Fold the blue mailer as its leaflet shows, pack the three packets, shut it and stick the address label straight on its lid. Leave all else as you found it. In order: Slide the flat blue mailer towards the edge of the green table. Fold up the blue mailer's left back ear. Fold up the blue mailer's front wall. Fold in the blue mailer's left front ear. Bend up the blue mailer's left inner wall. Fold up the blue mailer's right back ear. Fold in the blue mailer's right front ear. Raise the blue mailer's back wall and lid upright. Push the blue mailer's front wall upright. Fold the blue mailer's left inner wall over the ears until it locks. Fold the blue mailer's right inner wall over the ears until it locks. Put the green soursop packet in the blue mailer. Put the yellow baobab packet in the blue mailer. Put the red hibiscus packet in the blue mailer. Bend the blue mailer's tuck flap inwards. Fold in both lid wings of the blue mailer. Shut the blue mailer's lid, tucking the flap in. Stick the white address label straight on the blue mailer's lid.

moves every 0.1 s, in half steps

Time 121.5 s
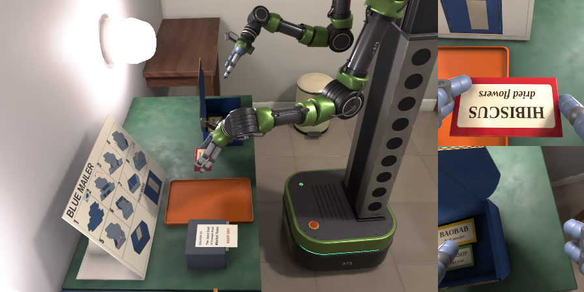C540 R500694607447584491513519597111t500435646i512562648m488564647e615674630 L480711495438579499507506600090t500554645i512454647m488440647e592672511

R486446441473520505500i500511499m500510499 L568496639
R486446441471520506500i500506499 L540496651
R487448443471522506500 L518498657
R487448443471522506500 L504498660
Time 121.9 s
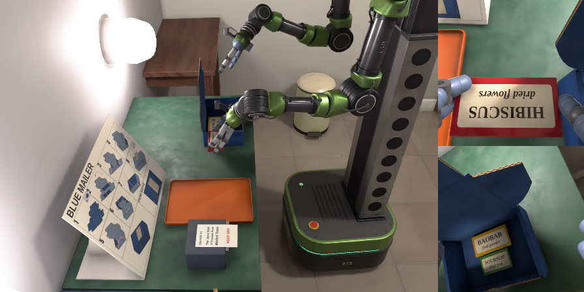C540 R498685597444581484524534591126t500425645i512574646m488574646e614674631 L488710519438579499506507600090t500554645i512454647m488440647e606674519

R486448441474520506500 L497498662
R483448440474520506500 L496498660
R479452440475518505500 L496500660
R467458443477516504500 L497508657
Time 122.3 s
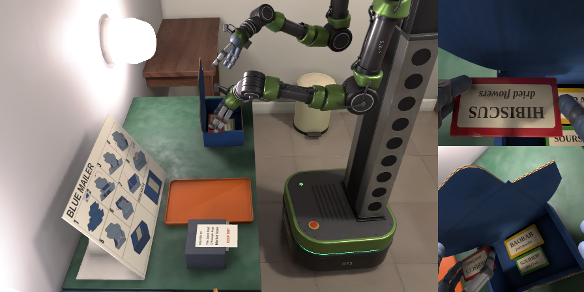C540 R495677587439577479533548581126t500425645i512574646m488574646e612675632 L487710546438579499506507600090t500554645i512454647m488440647e606675521

R455468447481512504500 L496524651
R444480452488508503500 L492564613
R435490457 L490600571
R431498462 L494600529
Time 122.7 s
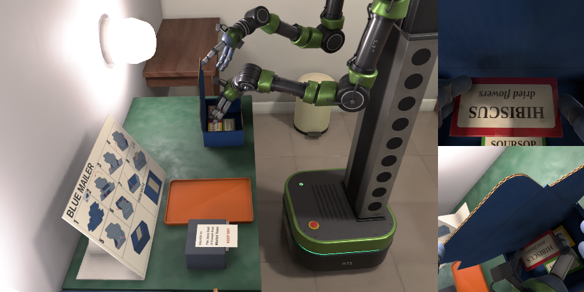C540 R486673579437574476537555575126t500425645i512574646m488574646e603675629 L486719566438579499506507600090t500554645i512454647m488440647e602674524

R434502467 L496574509
R452502477 L500538500
hold
hold
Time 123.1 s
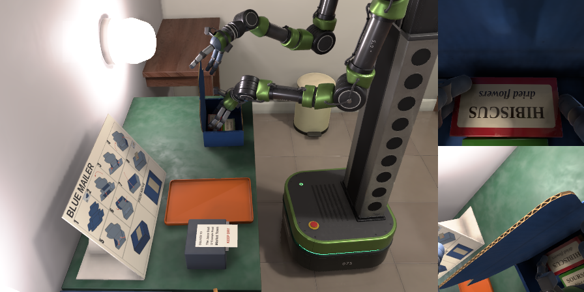C540 R476673574437574476537555575126t500425645i512574646m488574646e594674626 L485728567438579499507506600090t500554645i512454647m488440647e601674524

R503498501500502500500
R503498501
hold
hold
